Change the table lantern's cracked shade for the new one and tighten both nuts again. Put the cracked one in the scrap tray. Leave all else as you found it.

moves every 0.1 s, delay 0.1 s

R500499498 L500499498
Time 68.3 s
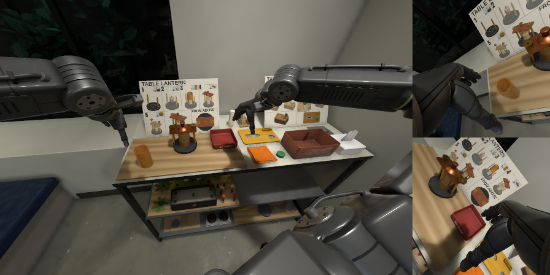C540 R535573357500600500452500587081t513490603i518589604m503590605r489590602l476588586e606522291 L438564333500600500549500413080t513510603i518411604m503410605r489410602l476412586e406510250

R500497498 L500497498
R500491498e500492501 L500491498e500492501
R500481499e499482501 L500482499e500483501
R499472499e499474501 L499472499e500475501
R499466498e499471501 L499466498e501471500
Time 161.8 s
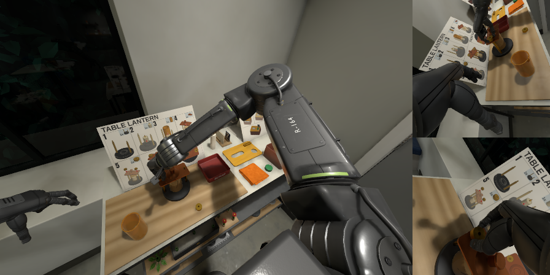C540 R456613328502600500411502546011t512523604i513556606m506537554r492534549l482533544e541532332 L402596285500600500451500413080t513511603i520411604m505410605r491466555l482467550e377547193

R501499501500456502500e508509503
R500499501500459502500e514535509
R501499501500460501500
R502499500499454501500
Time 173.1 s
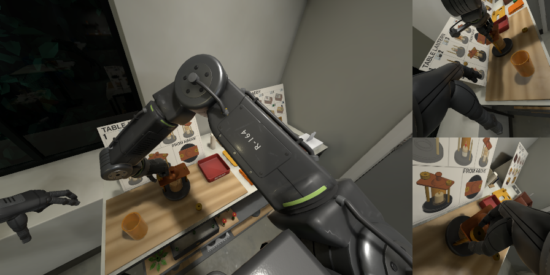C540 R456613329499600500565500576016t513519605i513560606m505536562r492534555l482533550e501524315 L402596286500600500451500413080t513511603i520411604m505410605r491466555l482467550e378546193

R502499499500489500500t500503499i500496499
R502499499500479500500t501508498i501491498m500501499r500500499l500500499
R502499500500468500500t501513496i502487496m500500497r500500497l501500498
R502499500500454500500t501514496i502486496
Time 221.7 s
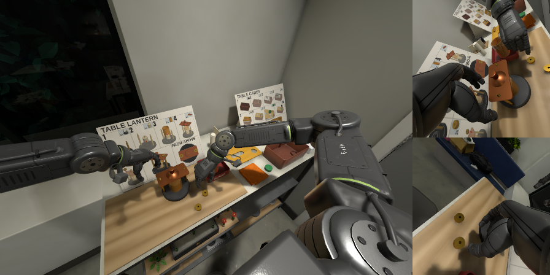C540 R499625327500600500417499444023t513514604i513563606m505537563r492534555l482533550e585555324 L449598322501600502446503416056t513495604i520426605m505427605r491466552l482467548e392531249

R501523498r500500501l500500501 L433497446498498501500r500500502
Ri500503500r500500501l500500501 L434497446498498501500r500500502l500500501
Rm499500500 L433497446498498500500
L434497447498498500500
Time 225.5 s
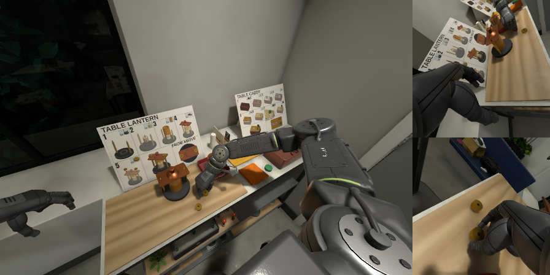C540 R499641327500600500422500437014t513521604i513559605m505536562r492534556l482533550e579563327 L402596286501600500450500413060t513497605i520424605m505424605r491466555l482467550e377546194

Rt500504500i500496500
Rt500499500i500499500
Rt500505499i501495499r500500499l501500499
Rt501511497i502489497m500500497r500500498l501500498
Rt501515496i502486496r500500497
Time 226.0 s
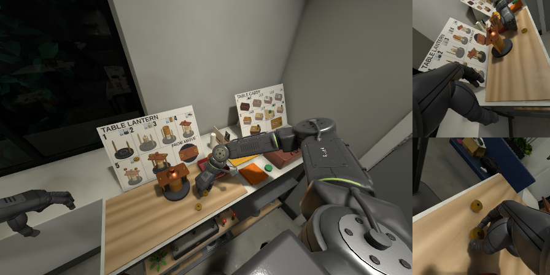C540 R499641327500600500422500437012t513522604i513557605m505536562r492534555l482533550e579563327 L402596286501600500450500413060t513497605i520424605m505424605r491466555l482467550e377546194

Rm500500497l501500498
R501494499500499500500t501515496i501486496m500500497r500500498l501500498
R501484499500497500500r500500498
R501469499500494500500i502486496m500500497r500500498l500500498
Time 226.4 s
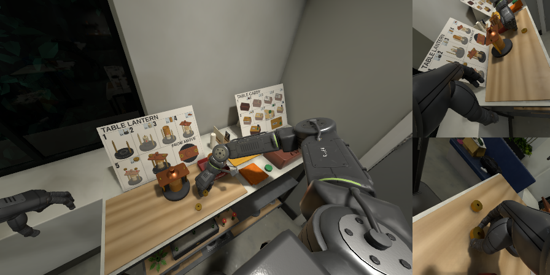C540 R499640327500600500422500437010t512524604i512556605m505537558r492534552l483533547e579563327 L402596286501600500450500413060t513497605i520424605m505424605r491466555l482467550e377546194

R500453500500490500500t502514496r500500498l500500498e503482500
R500438500500487500500e501476501
R500428500500484500500m500500498r500500498l500501498e499474501
R493425499500482500500e490475505
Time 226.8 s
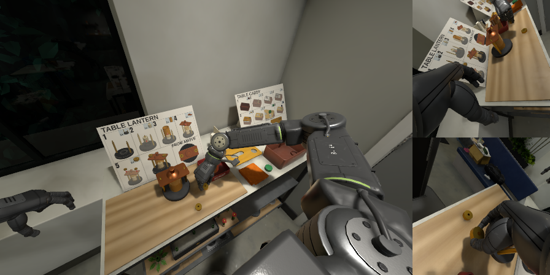C540 R499625327499600500430500429010t513524604i513556605m505536555r492533550l482533545e581558326 L402596286501600500450500413060t513497605i520424605m505424605r491466555l482467550e377546194

R480429499500480500500e473474512
R461443500499479499500m500501499r500501499l500501499
R442463500499479499500
R428481501500480499500 L500499499500499500500
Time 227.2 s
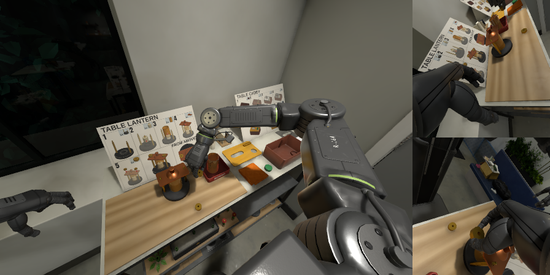C540 R492603328500600500447500415010t513524604i513556605m505537553r492534548l482534543e575550329 L402596286501600500450500413060t513497605i520424605m505424605r491466555l482467550e377546194

R422493500500482500500e408498517
R423501499500482501500r499501499e407496508
R428508499500483501500e412498499 L501499499
R444516499501484501500e425502494
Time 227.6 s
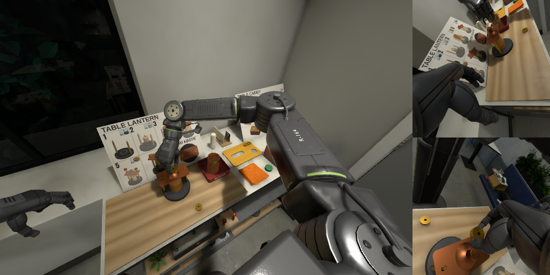C540 R468601328501600499466499406011t513524604i513556605m505537553r492535547l482535543e548548335 L402596286501600500451500413060t513497605i520424605m505424605r491466555l482467550e377546193

R466525499501487501500e449506493
R485524499501491501500e471507495
R497517500e487503497
Re494502499
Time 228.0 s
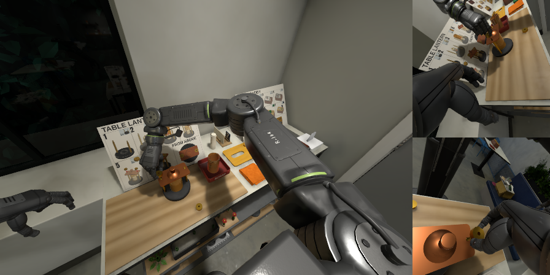C540 R456608328501600499480499402011t513524604i513556605m505537553r491535547l482535543e528549334 L402596286501600500451500413060t513497605i520424605m505424605r491466555l482467550e378546194

hold
hold
L501500499
hold
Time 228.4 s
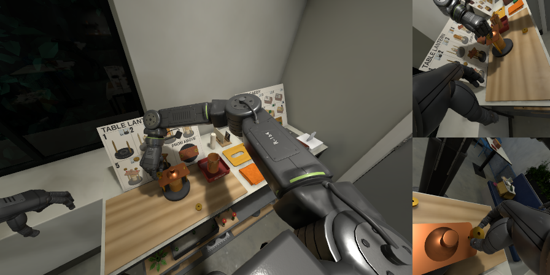C540 R456609328500600500481500402011t513524604i513556605m505537553r491535547l482535543e527549334 L402596286501600500451500413060t513497605i520424605m505424605r491466555l482467550e377546194

hold
hold
R503499500
hold
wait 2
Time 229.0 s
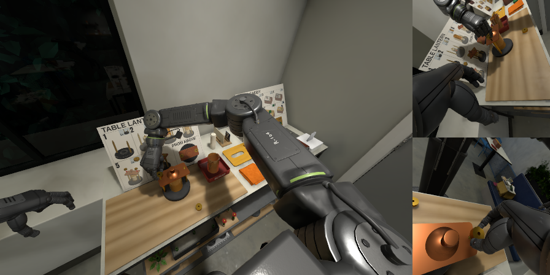C540 R456609329500600500481500402011t513524604i513556605m505537553r491535547l482535543e527549334 L402596286501600500451500413060t513497605i520424605m505424605r491466555l482467550e377546193

R501500500
R501502500
R502504499
R502505499
R502506499
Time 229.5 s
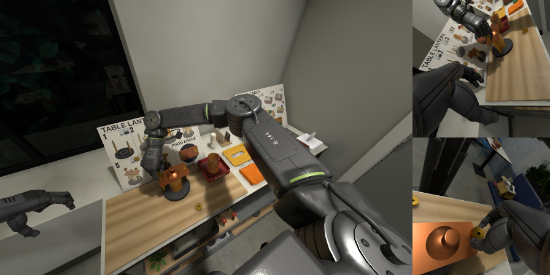C540 R456610329500600500481500402011t513524604i513556605m505537553r491535547l482535543e527549334 L402596286501600500451500413060t513497605i520424605m505424605r491466555l482467550e377546193

R502506500
R502506499
R502504499
hold
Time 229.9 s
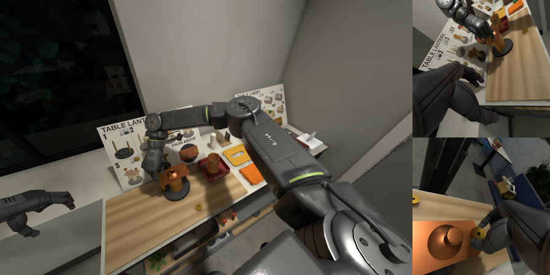C540 R456612329500600500481500402011t513524604i513556605m505537553r491535547l482535543e527551334 L402596286501600500451500413060t513497605i520424605m505424605r491466555l482467550e377546193

hold
R502501499500510501500
R502501499500521500500
R502501500500538500500e529493505
R502501500500551500500t504514496i502488496m500500499r500501499
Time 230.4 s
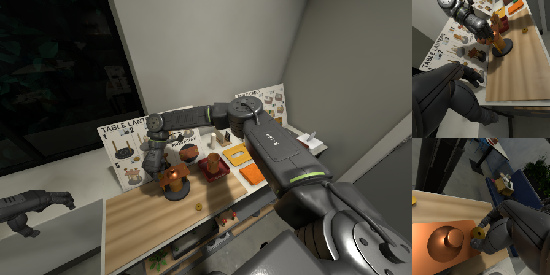C540 R456613329500600500472500404011t512523604i513556605m505537553r491535547l482535543e530551334 L402596286501600500451500413060t513497605i520424605m505424605r491466555l482467550e377546194

R502501500500561501500e539476502
R502501500500565501500
R502501500500565501500
R501501498499562502500
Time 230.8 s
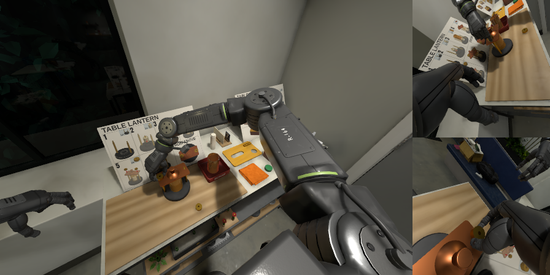C540 R456613329501600501422502437010t513524604i514557605m505537552r491536547l482535543e541544335 L402596286501600500451500413060t513497605i520424605m505424605r491466555l482467550e377546194

R501500498499550502500t502512497
R502499499499536502500e467439472
R503499500499525501500e474460478
R503500499500519500500e487482489
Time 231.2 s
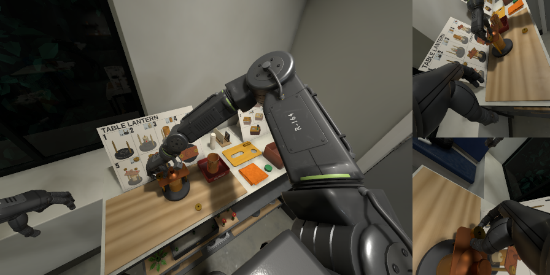C540 R456613329500600500400500492010t513524604i514556605m505537552r491536547l482535543e536523329 L402596286501600500451500413060t513497605i520424605m505424605r491466555l482467550e377546194

R502500498500517500500e504505503
R502500499500517501500
R502500499500518501500e523532517
R502500500500520501500t505512496i501488497e522536517
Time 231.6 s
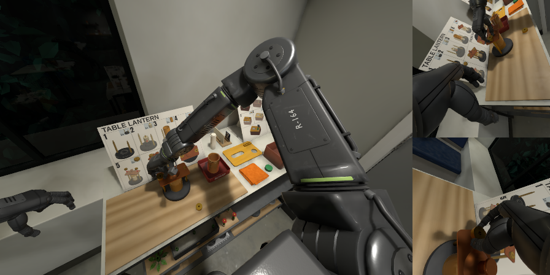C540 R456613328501600500401501513010t512524604i514556605m505537552r491536547l482535543e536520327 L402596286501600500451500413060t513497605i520424605m505424605r491466555l482467550e377546194

R501500499500533500500e516542517
R501500500500548500500
R501500500500560501500
R501500500501565501500e463514500
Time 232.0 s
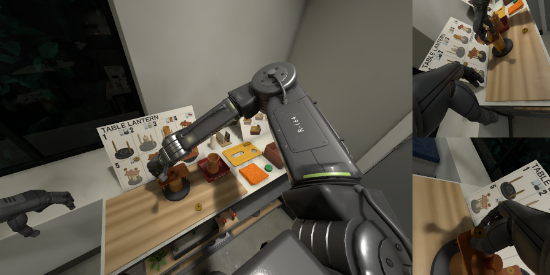C540 R456613328501600499410501544010t514525604i513557605m505537552r491536547l482535543e541532332 L402596286501600500451500413060t513497605i520424605m505424605r491466555l482467550e377546193

R501500499501567501500e447496491
R501500499501567500500e434478479
R501500499501567499500t500512497i501487497e430468469
R501500499501567499500e430467461
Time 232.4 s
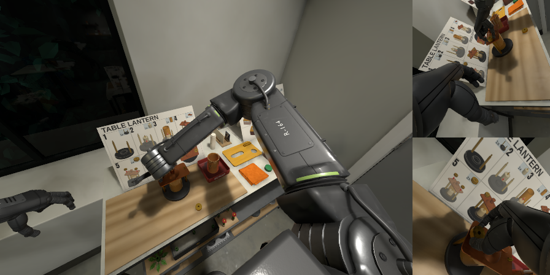C540 R456613329499600499463501593010t515524604i513556605m505537552r491536547l482535543e528533331 L402596286501600500451500413060t513497605i520424605m505424605r491466555l482467550e377546194

R502500499501567499500e434473457
R502500499501565499500e446489465
R502499499500558499500e459498473
R502500499500547499500e469502479
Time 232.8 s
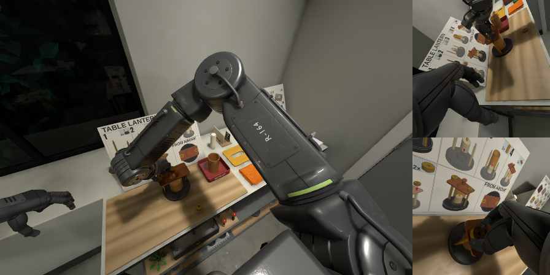C540 R456613329499600500535500594011t513523604i512555605m505537552r491536547l482535543e508524319 L402596286501600500451500413060t513497605i520424605m505424605r491466555l482467550e378546194

R502500499500530500500t503514496i502489497
R502500499500515500500
R502500499500506500500
hold
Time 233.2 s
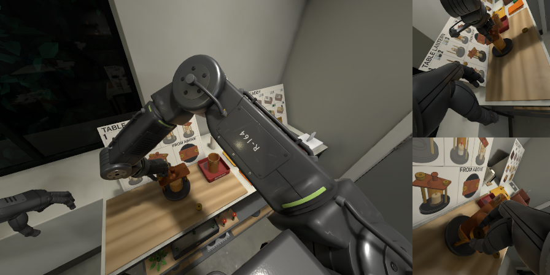C540 R456613329499600501570500571011t514523604i513555605m505537552r491536547l482535543e500524314 L402596286501600500451500413060t513497605i520424605m505424605r491466555l482467550e378546194

hold
hold
R501499500500493500500t500507499i500494499
R501499500500484500500t500499500i500499500e508500506
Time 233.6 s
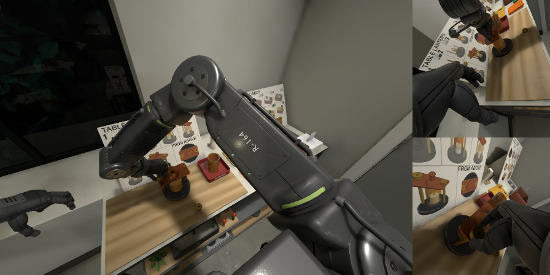C540 R456613329500600501571500570011t514523604i513555605m505537552r491536547l482535543e500524314 L402596286501600500451500413060t513497605i520424605m505424605r491466555l482467550e377546194

R502499500500466500500i500501500
R502499500500451500500t500498500i501501500e526492514
R502499499500440500500t500498500i501502500
R502499498500435500500t499498500i500502500e545500526
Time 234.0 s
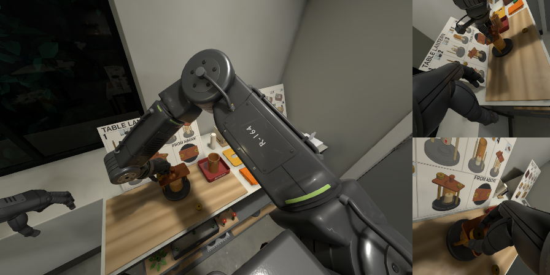C540 R456613329500600500540500592015t515520605i513557605m505537552r491536547l482535543e504523316 L402596286501600500451500413060t513497605i520424605m505424605r491466555l482467550e378546194

R502499498500433500500i500502500e555511533
R502499498500433500500m500500502r500500501l500500501e564521536
R501499499500433501500t499499500i500501500m500499505r500499503l500499503e567526533
R502499499500433501500r500498504e566526526
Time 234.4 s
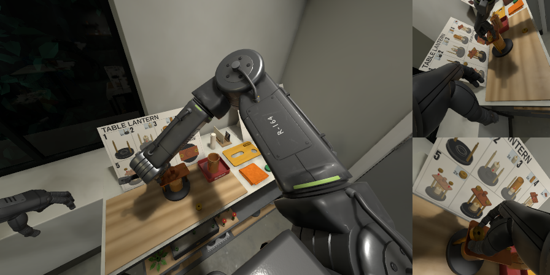C540 R456613329501600500467500594017t514518605i513559605m505537553r491536547l482535543e520524325 L402596286501600500451500413060t513497605i520424605m505424605r491466555l482467550e377546194

R502499500500432501500i500501500m500500505r500499505l501498503e561524519
R503500500500433501500t499500500m500500505l501498503e553522513
R502499501500440502500m500500504r500500504e539518508
R502499501500447502500r500500502
